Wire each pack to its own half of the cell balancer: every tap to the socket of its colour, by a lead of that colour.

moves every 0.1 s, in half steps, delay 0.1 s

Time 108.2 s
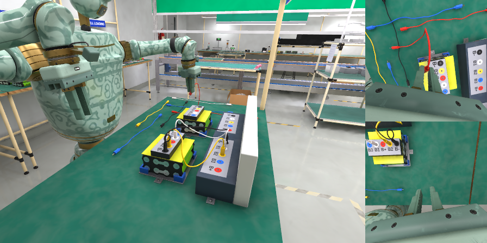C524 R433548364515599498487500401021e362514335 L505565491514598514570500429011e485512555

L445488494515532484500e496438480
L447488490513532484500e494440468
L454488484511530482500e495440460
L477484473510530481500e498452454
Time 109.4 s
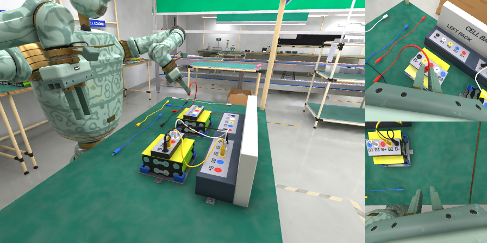C524 R433548364515599498487500401021e362514335 L505562474563577506509501400011e488501538

L522544489499506496500
L510536497e506538500
L506526500
L503512500
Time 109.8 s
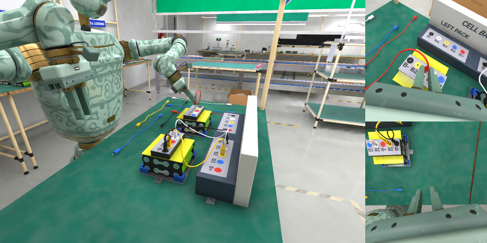C524 R433548364515599498487500401021e362514335 L511571470566575502503501400011e490511537

L500504500
hold
L500500500
hold
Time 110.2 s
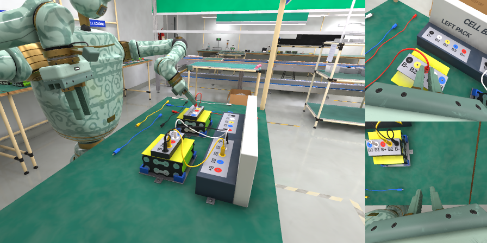C524 R433548364515599498487500401021e362514335 L512573470566575502503500400011e490513537

hold
L498500501
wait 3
L506498498
L510498494
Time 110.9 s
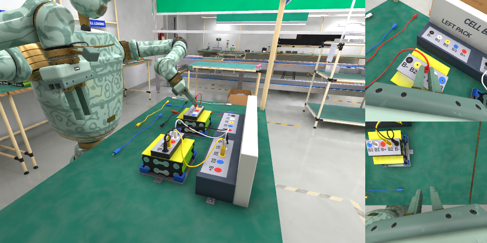C524 R433548364515599498487500401021e362514335 L512573470566575502503500400011e490513537

L509502495
L503506497
L500514500
L498520501
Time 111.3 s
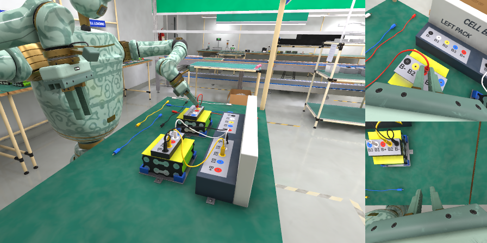C524 R433548364515599498487500401021e362514335 L514574469566575502503500400011e490514537

L498514501
L498506501
hold
hold
L500510500
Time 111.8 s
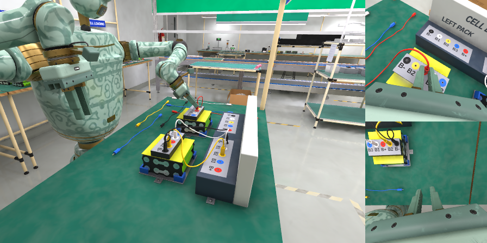C524 R433548364515599498487500401021e362514335 L514577469567574502503500400011e491516536

L500518500
L498522501
L500526500
L500522500
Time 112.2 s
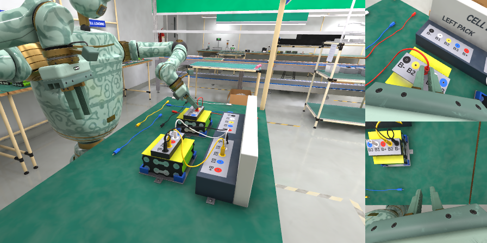C524 R433548364515599498487500401021e362514335 L514578469567574502503500400011e491517536

hold
L500524500
L500522500
L500514500
L500506500
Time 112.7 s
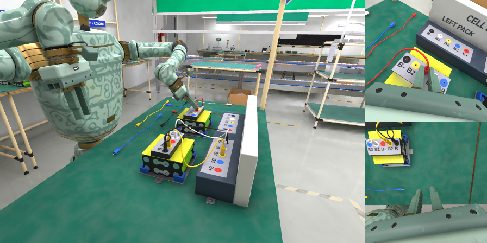C524 R433548364515599498487500401021e362514335 L513578469568573502503500400011e491518536

L500500500
L500496500
hold
hold
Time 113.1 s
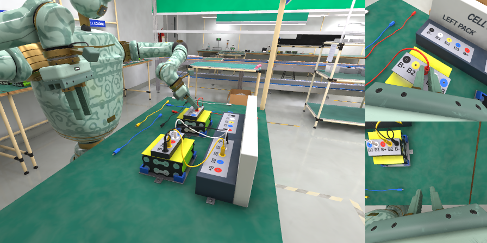C524 R433548364515599498487500401021e362514335 L514578470566575502503500400011e491517536

L499496498500500500510
L499496498500500500509
hold
hold
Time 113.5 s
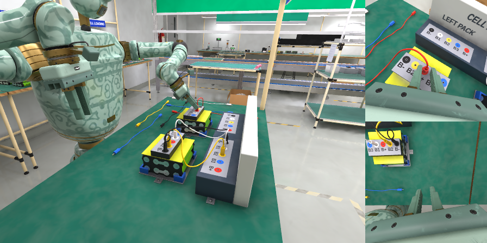C524 R433548364515599498487500401021e362514335 L514578469566575502503500400020e491517536

hold
hold
L482480500
L463458500
L445438500
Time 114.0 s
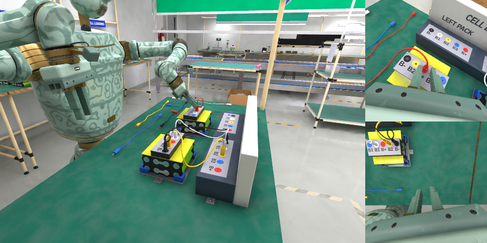C524 R433548364515599498487500401021e362514335 L511575469566575502503500400020e491515536

L433428502501502504500
L434438515500508516500
L439456531501512528500
L456478540501514536500
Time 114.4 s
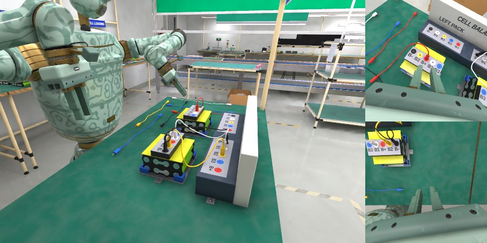C524 R433548364515599498487500401021e362514335 L497562471560580499499500400020e489503536

L471498543501516536512
L480510544503516534500
L484514543505516533500
L485514541506516535500
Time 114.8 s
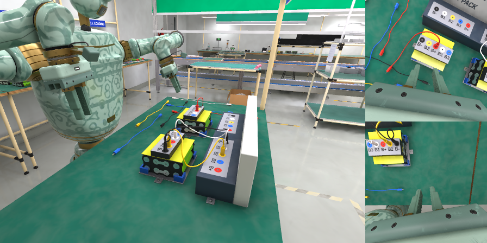C524 R433548364515599498487500401021e362514335 L491562481537593495487500401032e485505552

L487516543506516535500
L490518543507516533500
L490520543510516533500
L490520543510516533500
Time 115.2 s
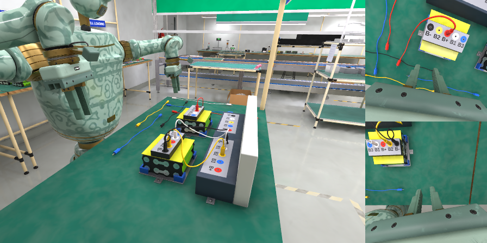C524 R433548364515599498487500401021e362514335 L489565490512599497474500403032e481510563

L488520542512516532500
L488520542512516532500
L490518543512516532500
L490518543513516531500
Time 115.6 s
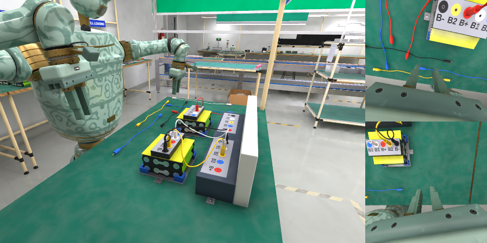C524 R433548364515599498487500401021e362514335 L486570499487599505462499407032e479513567

L490520543516518531500
L490520540518518530500
L491522539516516528500
L490522540518516527500
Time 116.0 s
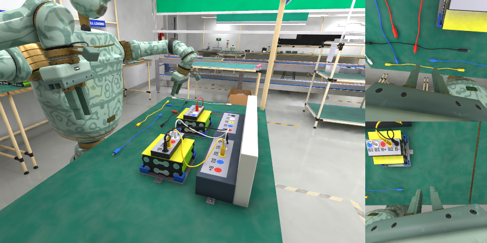C524 R433548364515599498487500401021e362514335 L484574508466592519450500413032e480515566

L490524540519516528500
L490528540521516527500
L488534542519516526500
L488542544517514520500
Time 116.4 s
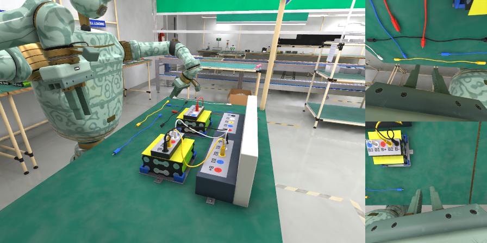C524 R433548364515599498487500401021e362514335 L482581517451579537440500420032e482517562

L488548544513512515500
L492542533506506508500e497534505
L494532521
L498516510500500500500
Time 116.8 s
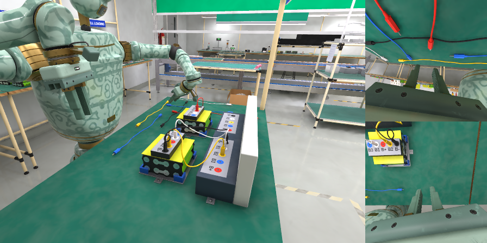C524 R433548364515599498487500401021e362514335 L480590525446571546435500424032e483523561

L498506504
hold
hold
hold
L508512491502492499494
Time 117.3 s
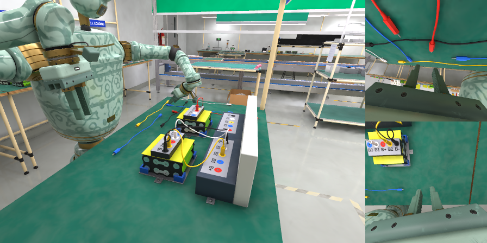C524 R433548364515599498487500401021e362514335 L480592526446571546435500424032e483525562

L517526483502484499500
L518538482500478500500
L514542485499478498500
L506540492499486498500
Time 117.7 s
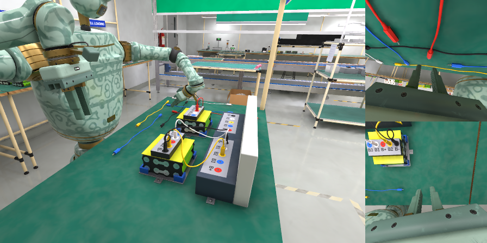C524 R433548364515599498487500401021e362514335 L483597523441570540444500417026e484528559

L500534497
L498526501
L498518501
L500508500
